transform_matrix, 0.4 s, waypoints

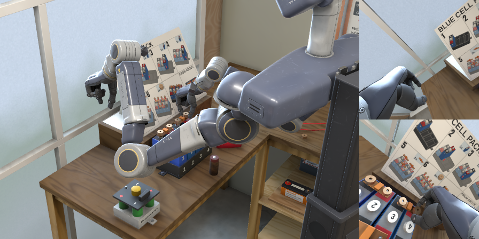R 582 -11 148, 0 0 -100, 96 29 0, 11, tips 17 28 125, 15 64 126, 7 45 69, -10 42 61, -21 41 56. L 546 334 324, 0 0 -100, -97 -26 0, 14, tips 15 -26 125, 15 -67 125, 6 -44 74, -10 -40 66, -22 -39 59. Base. Camera -666 954 1085, 68 -51 -52, -60 -80 1
right matrix: -0.292 0.957 -0.001 0.582 0.957 0.291 -0.003 -0.011 -0.003 -0.002 -1.000 0.148; gripper: 0.011; thumb: 0.017 0.028 0.125; index: 0.015 0.064 0.126; middle: 0.007 0.045 0.069; ring: -0.010 0.042 0.061; little: -0.021 0.041 0.056
left matrix: 0.260 -0.966 0.005 0.546 -0.966 -0.260 0.001 0.334 0.000 -0.005 -1.000 0.324; gripper: 0.014; thumb: 0.015 -0.026 0.125; index: 0.015 -0.067 0.125; middle: 0.006 -0.044 0.074; ring: -0.010 -0.040 0.066; little: -0.022 -0.039 0.059
base: 0.000 0.000 0.000

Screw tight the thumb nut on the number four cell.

right matrix: -0.291 0.957 -0.001 0.582 0.957 0.291 -0.004 -0.011 -0.003 -0.002 -1.000 0.148; gripper: 0.005; thumb: 0.000 0.032 0.125; index: 0.030 0.058 0.126
left matrix: 0.260 -0.966 0.004 0.547 -0.966 -0.260 0.001 0.334 0.000 -0.005 -1.000 0.324; thumb: 0.016 -0.026 0.125; little: -0.021 -0.039 0.059
